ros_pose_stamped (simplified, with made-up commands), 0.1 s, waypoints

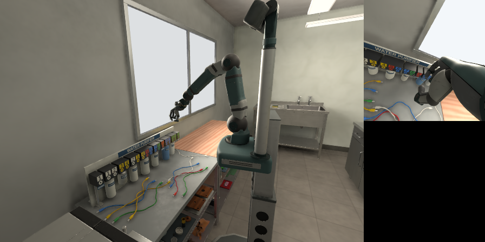R 523 -129 445, 11 15 -98, 85 -53 1, 16, tips 17 25 106, 17 69 107, 6 43 75. Base. Camera -1 1002 768, 36 -90 -25, -93 -37 -4
pose: {position: {x: 0.5228, y: -0.1288, z: 0.4454}, orientation: {x: -0.871, y: -0.481, z: -0.086, w: 0.040}}
gripper: {position: 0.0161}
thumb: {thumb_x: 0.0172, thumb_y: 0.0250, thumb_z: 0.1064}
index: {index_x: 0.0173, index_y: 0.0689, index_z: 0.1073}
middle: {middle_x: 0.0062, middle_y: 0.0435, middle_z: 0.0746}
base: {forward: 0.0000, left: 0.0000, turn_left: 0.000}

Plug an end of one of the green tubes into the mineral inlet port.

pose: {position: {x: 0.5306, y: -0.1124, z: 0.4119}, orientation: {x: -0.863, y: -0.497, z: -0.085, w: 0.040}}
gripper: {position: 0.0154}
thumb: {thumb_x: 0.0169, thumb_y: 0.0256, thumb_z: 0.1063}
index: {index_x: 0.0172, index_y: 0.0685, index_z: 0.1078}
middle: {middle_x: 0.0061, middle_y: 0.0434, middle_z: 0.0744}
